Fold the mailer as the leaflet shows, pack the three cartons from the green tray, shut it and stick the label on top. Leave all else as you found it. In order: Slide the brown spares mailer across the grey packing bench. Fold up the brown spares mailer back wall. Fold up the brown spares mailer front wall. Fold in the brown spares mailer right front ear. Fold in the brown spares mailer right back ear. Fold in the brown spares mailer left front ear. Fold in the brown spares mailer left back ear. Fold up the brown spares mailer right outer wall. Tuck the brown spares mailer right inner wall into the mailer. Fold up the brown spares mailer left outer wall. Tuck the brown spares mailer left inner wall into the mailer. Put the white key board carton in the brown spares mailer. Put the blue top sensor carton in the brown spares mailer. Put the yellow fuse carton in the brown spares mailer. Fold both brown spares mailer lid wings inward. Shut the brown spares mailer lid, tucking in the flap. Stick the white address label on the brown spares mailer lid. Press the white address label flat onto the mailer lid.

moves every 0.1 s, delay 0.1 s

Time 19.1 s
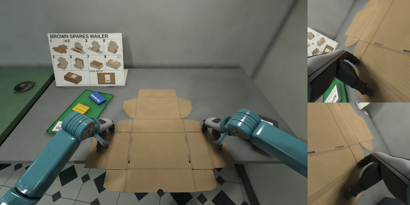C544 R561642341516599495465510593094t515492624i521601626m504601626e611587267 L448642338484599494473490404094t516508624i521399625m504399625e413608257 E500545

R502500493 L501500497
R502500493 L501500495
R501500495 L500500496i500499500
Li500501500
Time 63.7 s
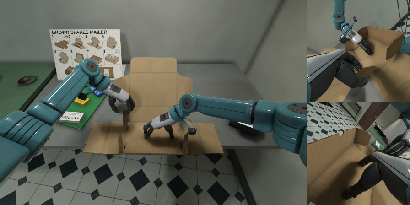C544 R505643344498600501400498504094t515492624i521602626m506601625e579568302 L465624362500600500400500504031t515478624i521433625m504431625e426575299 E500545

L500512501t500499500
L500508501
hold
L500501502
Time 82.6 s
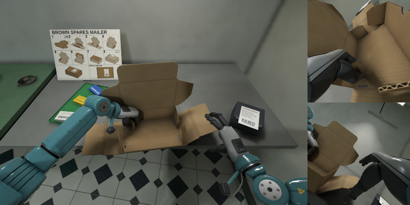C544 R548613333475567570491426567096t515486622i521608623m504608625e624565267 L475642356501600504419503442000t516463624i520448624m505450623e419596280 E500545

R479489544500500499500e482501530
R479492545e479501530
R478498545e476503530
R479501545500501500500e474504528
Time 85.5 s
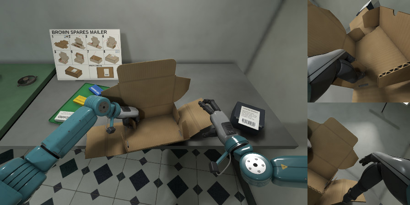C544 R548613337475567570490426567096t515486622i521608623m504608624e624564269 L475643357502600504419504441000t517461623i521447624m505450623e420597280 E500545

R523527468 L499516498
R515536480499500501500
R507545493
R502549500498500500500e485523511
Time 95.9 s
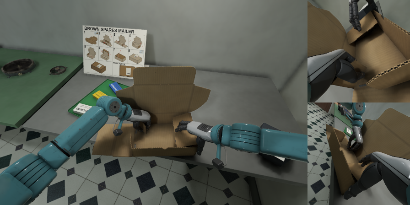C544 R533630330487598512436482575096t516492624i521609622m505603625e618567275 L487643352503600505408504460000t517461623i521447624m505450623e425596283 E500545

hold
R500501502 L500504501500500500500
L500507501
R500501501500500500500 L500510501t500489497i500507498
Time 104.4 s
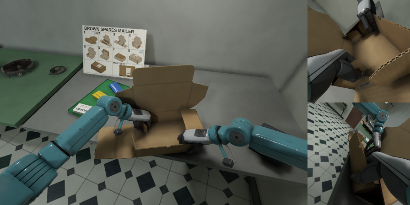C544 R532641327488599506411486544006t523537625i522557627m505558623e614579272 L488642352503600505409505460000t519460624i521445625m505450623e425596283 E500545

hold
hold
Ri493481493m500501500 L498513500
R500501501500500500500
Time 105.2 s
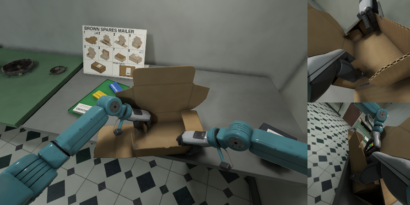C544 R531641327488599507412486546006t523536625i520555627m505559623e614580271 L488642352504600505409505460000t519460624i522445625m505450623e426596283 E500545

hold
R500501502
hold
R500501501500500500500
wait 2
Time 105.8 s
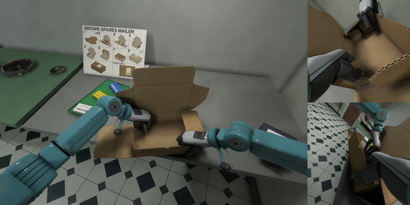C544 R531641326488599507413486547006t523536625i520555627m505559623e614580271 L488642352504600505409505460000t519460624i522445625m505450623e426596283 E500545

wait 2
R499500501499498500500t498512496i500491497
R499499501499497500500t501500500i500501500
R498499501499496501500t500499500m500501500
Rt499499500i500501500m500502500
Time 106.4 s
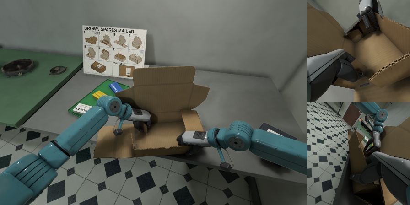C544 R531641326488599507412486546008t523535625i520556627m505559623e614579271 L488642352504600505409505460000t519460624i522445625m505450623e426596283 E500545

R499499500t499499499i500502500m500503500
Rt499499499i500506501m500504500
Rt496493499i500512499m500510501
Rt492487499i500522497m500515502
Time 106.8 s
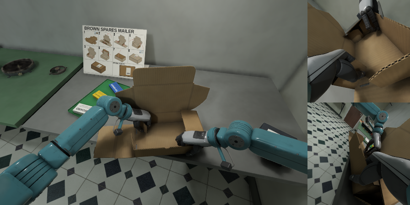C544 R531641326487599506411486544013t524532625i520557627m505563623e614579272 L488642352504600505409505460000t519460624i522445625m505450623e426596283 E500545

Rt491480499i501524495m500519502
Rt492476497i501519498m500520501
Rt494474496i501514500m500519500
Rt496473496i500513502m500519500
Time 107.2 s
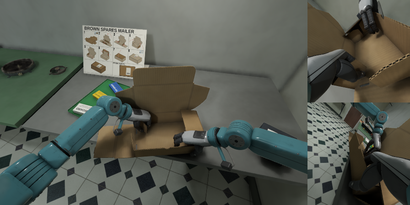C544 R531640326487599506411486544054t515513624i521581624m504583625e614579272 L488642352504600505409505460000t519460624i522445625m505450623e426596283 E500545

Rt498474496i500515501m500518500
Rt500478496i500515500m500518496
Rt502482494i500513498m500514495
Rm500507496
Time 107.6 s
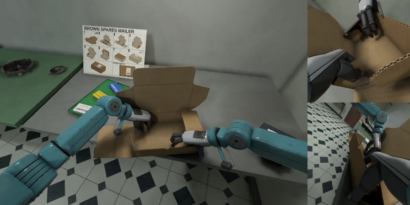C544 R531640326487599506411486544096t512481620i521602625m504610623e614579272 L488642352504600505409505460000t519460624i522445625m505450623e426596283 E500545

Rt502491496m500501500
Rt501497498m500497501
R500500502t501499500m500496503
Rt500501501m500496503
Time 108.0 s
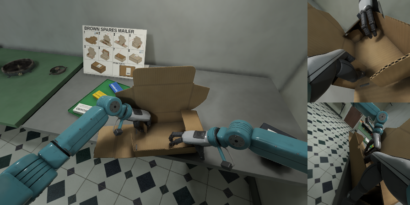C544 R531640326487599506411486544096t515476618i521607624m504613622e614579272 L488642352504600505409505460000t519460624i522445625m505450623e426596283 E500545

R500497502500501500500t500504502m500497502
R500492501500502500500t500502501
R500486499500503500500t500504502m500499500
R500480499500504501500t500506502
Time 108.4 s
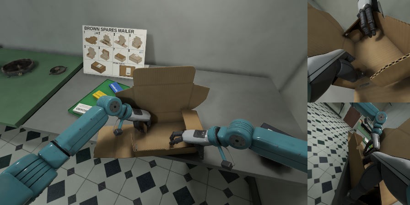C544 R531638326487599506412486546096t515480620i521607624m504609624e615578271 L488642352504600505409505460000t519460624i522445625m505450623e426596283 E500545

R500476499501505501500t500505502
R500475498501506501500
R500475498501506501500
R500476498500506502500
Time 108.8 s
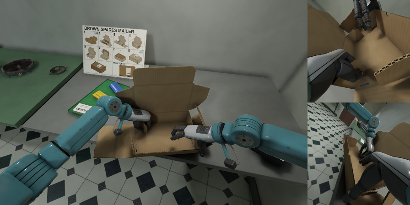C544 R531627325486599509416484552096t516485622i521607624m504608624e618575269 L488642352504600505409505460000t519460624i522445625m505450623e426596283 E500545

R502478498502509503500
R505483498504513505500
R507487497505516506500
R506489496506517507500
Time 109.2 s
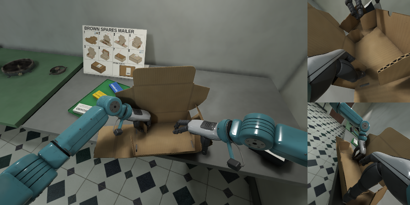C544 R532619324483597515426477563096t516486622i521607624m504608624e621575264 L488642352504600505409505460000t519460624i522445625m505450623e426596283 E500545

R503490495507518507500
R501491494507518506500
R499492494507518505500
R497493494508517505500
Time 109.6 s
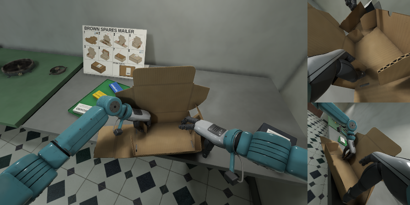C544 R533614321480593529447464577096t516486622i521607624m504608624e621582255 L488642352504600505409505460000t519460624i522445625m505450623e426596283 E500545

R499495495508516505500
R505499498507513505500
R509502501506510504500
R509503502506509504500
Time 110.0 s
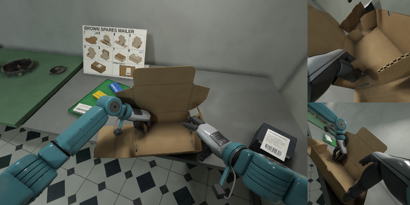C544 R534612320480588543467453582096t516486622i521607624m504608624e618589247 L488642352504600505409505460000t519460624i522445625m505450623e426596283 E500545

R509503502506509504500e498506484
R510503501505509504500e497506484
R510503502505509504500e496507483
R510504502506509503500e494509483
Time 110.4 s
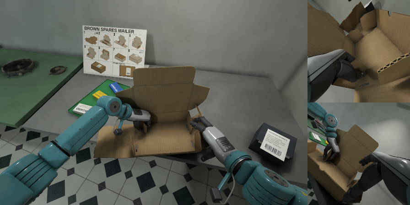C544 R538613320481583552481445581096t516486622i521607624m504608624e617592240 L488642352504600505409505460000t519460624i522445625m505450623e426596283 E500545

R509503503507509503500
R509503503506509503500
R507502503505507502500
R504502502
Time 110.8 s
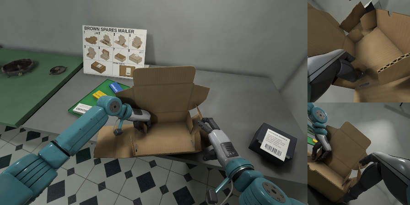C544 R542613321484577562493437577096t516486622i521607624m504608624e614596234 L488642352504600505409505460000t519460624i522445625m505450623e426596283 E500545

hold
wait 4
R500502502
hold
R500501502
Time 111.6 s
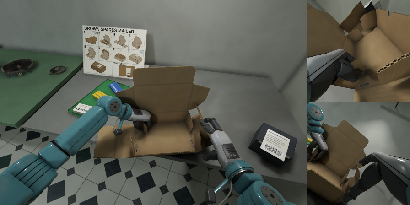C544 R543613321485576563495436576096t516486622i521607624m504608624e614596233 L488642352504600505409505460000t519460624i522445625m505450623e426596283 E500545

hold
hold
R513505504501508500500t500504501i500498501m500499500
R523510507502515501500t500508503i500495502m500497501
R517516508499514502500t500502501i500498501m500499500
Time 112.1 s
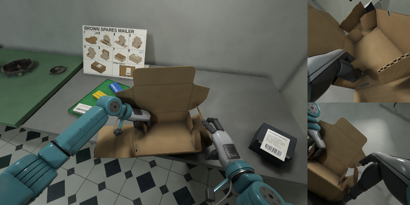C544 R548615323491575565503435576096t516489623i521605624m504607625e612598231 L488642352504600505409505460000t519460624i522445625m505450623e426596283 E500545

R503520509496508502500t500504501i500497501m500498500
R490521509499504501500t500497499i500502499
R483518507504503501500
R482513506507500500500m500500501e480514499
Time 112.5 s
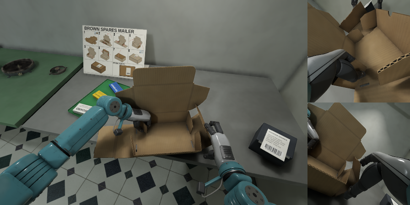C544 R547622325495576565510436576096t516490624i521604625m504606625e606603230 L488642352504600505409505460000t519460624i522445625m505450623e426596283 E500545

R483508507507497499500i501501500e489508502
R488503510503493499500
R492500511497491500500
R496499512493490500500
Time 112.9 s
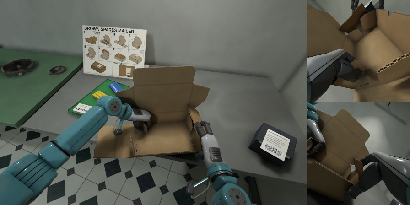C544 R540624329491572569505431573096t516488623i521606624m504606626e602606233 L488642352504600505409505460000t519460624i522445625m505450623e426596283 E500545

R496499513493490500500
R496498514493489499500
R495499513492489499500t499501500
R494500511492487499500
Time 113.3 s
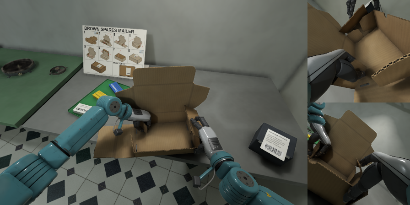C544 R538624333482579559492439579096t515486622i521606624m504606626e608601242 L488642352504600505409505460000t519460624i522445625m505450623e425596283 E500545

R493502508491485498500t500503501
R493503506490483497500
R492503505489482496500t501505502
R492505505487484495500t502505502
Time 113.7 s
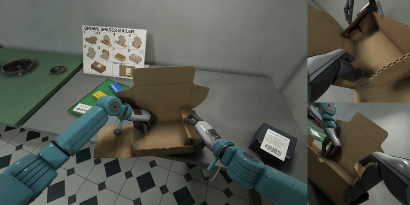C544 R535625334474587542471451582096t514486622i521606624m504606626e615591253 L488642352503600505409505460000t519460624i522445625m505450623e425596283 E500545

R492506506485486494500
R494508507483491493500t502504501
R496509506482496492500
R499509503485497492500
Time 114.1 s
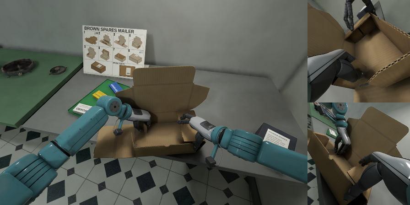C544 R532627336479596519456473585096t516490623i522606624m504606625e615582267 L488642352504600505409505460000t519460624i522445625m505450623e425596283 E500545

R502508500490494493500
R508505497497489496500
R511504494501485499500t499500500e514480497
R512503494502482501500t499499499m500495501
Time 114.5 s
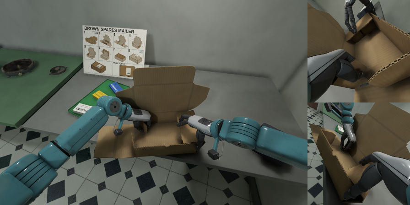C544 R535628334482598512442480579096t517491624i522606624m504610625e618576270 L488642352504600505409505460000t519460624i522445626m505450623e426596283 E500545

R512502497502481501500m499494501
R512503502502481499500t499498500
R511503505502482498500t499498500m500494501
R507503505501489499500m500494501
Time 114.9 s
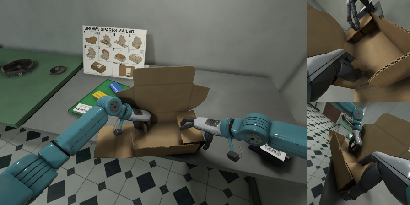C544 R539629334480597511423477560096t515488623i522606624m504608625e621567271 L488642352504600505409505460000t519460624i522445626m505450623e426596283 E500545

hold
Rm499494501
Rm499493501
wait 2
R500503501499500499500m499493501e499510496
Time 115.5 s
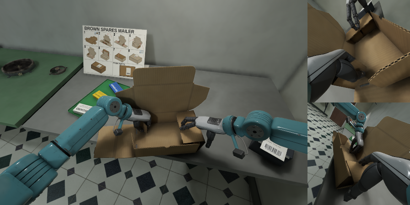C544 R540629335479597511421476557096t515488623i522606624m504607625e621566272 L488642352504600505409505460000t519460624i522445626m505450623e426596283 E500545

Re498517492
Rm499493501e497520490
R501503500e496519490
Re496519490
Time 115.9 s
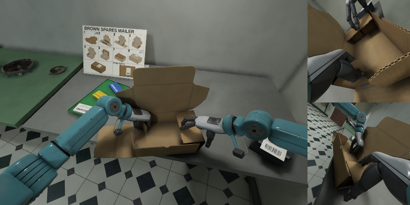C544 R540629335479597511421476557096t515488623i522606624m504606625e620573269 L488642352504600505409505460000t519460624i522445626m505450623e426596283 E500545

Re495520491
Rm500494502e494520491
hold
hold
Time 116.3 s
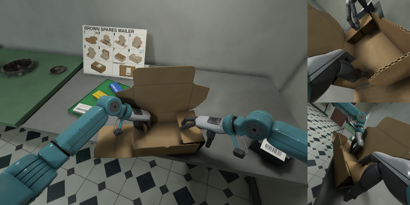C544 R540628335479597511421476557096t515488623i522606624m504605626e618579265 L488642352504600505409505460000t519460624i522445626m505450623e426596283 E500545

hold
R501504501499499499500t500502501m500495501
R502504505499493499500t500511501i499494501m500493499
R503504511500487500500t500513501i499489501m500489499
R504504514501484500500t500512501i500490501m500489500
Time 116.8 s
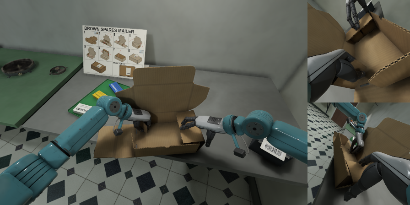C544 R540628336478597511417476551095t515493624i521601625m504604625e617579268 L488642353504600505409505460000t519460624i522445626m505450623e426596283 E500545

R504503515502483500500t500498501i500489500m499487501
R503503514501484500500i500488500m499486501
R502504513501486501500i500489500m499487500
R501505513500488501500i500495500m499488500
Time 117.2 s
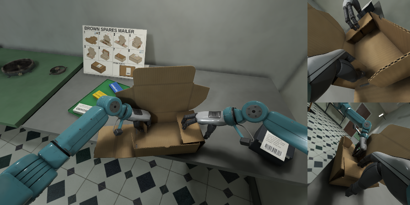C544 R541628341474596508408473529082t515494625i521588625m505594625e612581273 L488642353504600505409505460000t519460624i522445626m505450623e426596283 E500545

R501505512500489501500i500495500m499489500
R500505512499490502500i499495500m499495501
R499506511499490502500m499495500
R498506511499491501500m499495500
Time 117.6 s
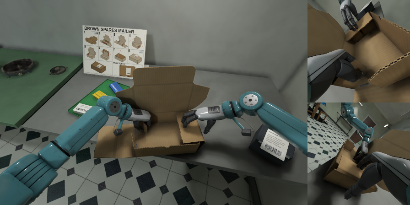C544 R540628345468595505406468514078t515492624i521583625m505587625e605582280 L488642353504600505409505460000t519460624i522445626m505450623e426596283 E500545

R497505510500492501500
R497505509499494502500t500507502i500495500m500498500
R496505507499494502500t501520503i500488499m500495500
R496505507499495502500t501513502i500492499m500497500
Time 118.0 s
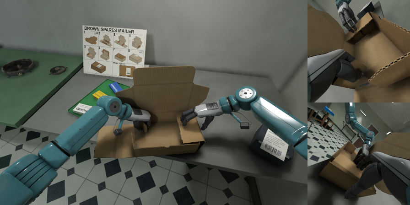C544 R539628348464593501407464503071t515496625i522580626m504584625e598582285 L488642353504600505409505460000t519460624i522445626m505450623e426596283 E500545

R496505507499495502500t500501500i499498500m499500500
R496506507499495502500t500493499m500502500
R495505506499495502500m500502500
hold
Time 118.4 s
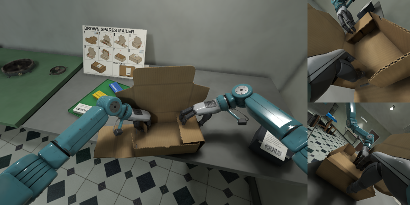C544 R537628351460592498408460496064t515501626i522578625m504583625e592581290 L488642352504600505409505460000t519460624i522445626m505450623e425596283 E500545

R498504502500499500500t500501500i499498500m500499500
hold
hold
Rm500499500
